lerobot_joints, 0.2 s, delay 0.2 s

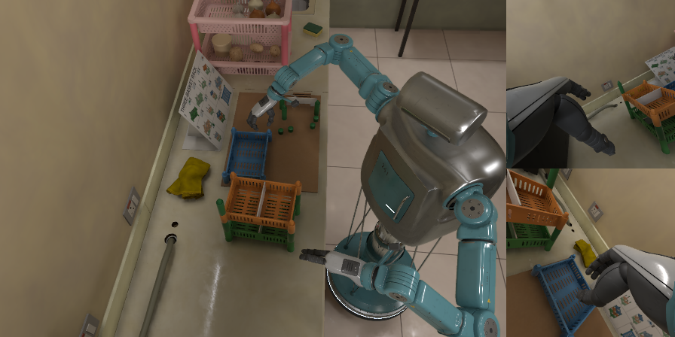R joints 113 94 -104 120 73 -62 32, 417 -436 247, 1 1 -100, 100 -4 1, 35, tips 15 22 124, 21 72 125, 4 72 125. L joints 57 56 -23 113 88 -65 17, 483 201 395, 18 -51 -84, -79 44 -43, 96, tips 16 13 123, 21 -104 125, 4 -107 125. Torso joints 416. Base. Camera 749 546 1418, -16 -56 -81, -93 35 -6
{"right_j1.pos": 113.1, "right_j2.pos": 94.2, "right_j3.pos": -104.0, "right_j4.pos": 119.5, "right_j5.pos": 73.5, "right_j6.pos": -62.5, "right_j7.pos": 31.5, "right_grip.pos": 37, "right_thumb_x.pos": 15.4, "right_thumb_y.pos": 21.9, "right_thumb_z.pos": 123.8, "right_index_x.pos": 20.8, "right_index_y.pos": 72.1, "right_index_z.pos": 125.3, "right_middle_x.pos": 4.1, "right_middle_y.pos": 72.5, "right_middle_z.pos": 124.9, "left_j1.pos": 57.2, "left_j2.pos": 56.0, "left_j3.pos": -22.6, "left_j4.pos": 113.4, "left_j5.pos": 87.9, "left_j6.pos": -64.7, "left_j7.pos": 17.2, "left_grip.pos": 100, "left_thumb_x.pos": 15.5, "left_thumb_y.pos": 12.5, "left_thumb_z.pos": 122.7, "left_index_x.pos": 20.9, "left_index_y.pos": -104.2, "left_index_z.pos": 124.7, "left_middle_x.pos": 4.4, "left_middle_y.pos": -106.7, "left_middle_z.pos": 125.3, "t1.pos": 415.6, "forward.pos": 0.0, "left.pos": 0.0, "turn_left.pos": 0.0}

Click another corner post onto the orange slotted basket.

{"right_j1.pos": 116.3, "right_j2.pos": 111.0, "right_j3.pos": -107.4, "right_j4.pos": 118.1, "right_j5.pos": 78.3, "right_j6.pos": -61.0, "right_j7.pos": 11.5, "right_grip.pos": 37, "right_thumb_x.pos": 15.5, "right_thumb_y.pos": 21.7, "right_thumb_z.pos": 123.8, "right_index_x.pos": 20.8, "right_index_y.pos": 72.5, "right_index_z.pos": 125.3, "right_middle_x.pos": 4.1, "right_middle_y.pos": 72.9, "right_middle_z.pos": 124.8, "left_j1.pos": 57.3, "left_j2.pos": 55.9, "left_j3.pos": -22.7, "left_j4.pos": 113.4, "left_j5.pos": 87.9, "left_j6.pos": -64.8, "left_j7.pos": 17.3, "left_grip.pos": 100, "left_thumb_x.pos": 15.6, "left_thumb_y.pos": 12.2, "left_thumb_z.pos": 122.4, "left_index_x.pos": 21.5, "left_index_y.pos": -105.4, "left_index_z.pos": 124.2, "left_middle_x.pos": 4.5, "left_middle_y.pos": -106.6, "left_middle_z.pos": 125.0, "t1.pos": 415.1, "forward.pos": 0.0, "left.pos": 0.0, "turn_left.pos": 0.0}
